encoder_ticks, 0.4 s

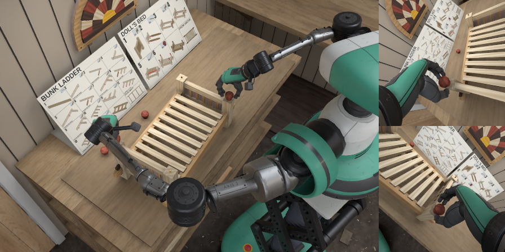R joints 83 35 -94 113 50 -63 59, 446 11 214, -1 0 -100, 88 47 -1, 36, tips 14 19 124, 25 70 125, 6 71 125, -10 42 57, -22 41 51. L joints 97 76 -99 73 116 -58 -43, 518 478 276, 0 1 -100, -85 53 1, 36, tips 15 -20 123, 23 -71 125, 5 -70 125, -10 -42 57, -22 -41 52. Torso joints 377. Base. Camera -172 722 1320, 44 -37 -82, -64 -77 0
2996,2448,980,3333,2619,1330,2723,36,14,19,124,25,70,125,6,71,125,-10,42,57,-22,41,51,3156,2917,916,2884,3369,1387,1562,36,15,-20,123,23,-71,125,5,-70,125,-10,-42,57,-22,-41,52,377,0,0,2048

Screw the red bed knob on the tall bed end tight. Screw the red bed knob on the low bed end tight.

3034,2486,968,3235,3022,1524,2029,39,15,19,124,24,74,125,6,74,125,-10,39,63,-21,40,58,3318,2979,765,3099,2953,1455,2302,40,15,-19,124,23,-75,126,6,-74,126,-10,-40,64,-21,-40,57,369,0,0,2048
